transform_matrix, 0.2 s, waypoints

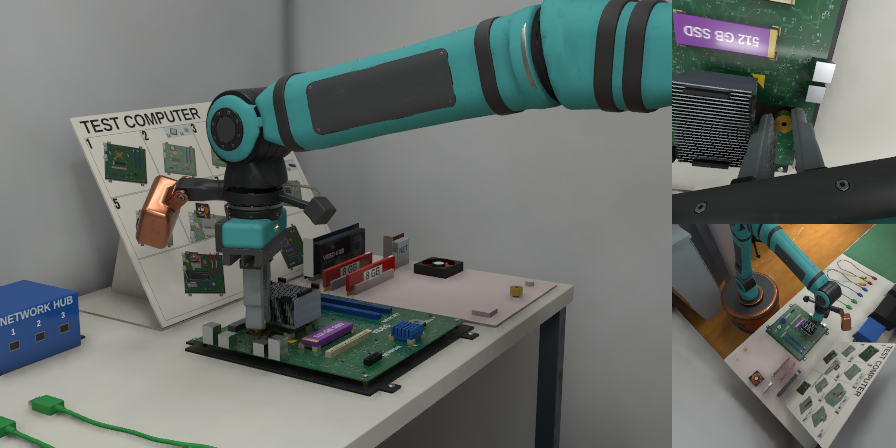R 709 322 46, -1 0 -100, -78 62 1, 16. Camera -272 720 388, 87 -45 -22, -46 -89 -1
matrix: -0.624 -0.781 -0.008 0.709 -0.781 0.624 0.002 0.322 0.003 0.007 -1.000 0.046; gripper: 0.016

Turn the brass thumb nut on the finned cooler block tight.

matrix: -0.937 -0.349 0.002 0.710 -0.349 0.937 -0.004 0.322 -0.001 -0.005 -1.000 0.046; gripper: 0.000
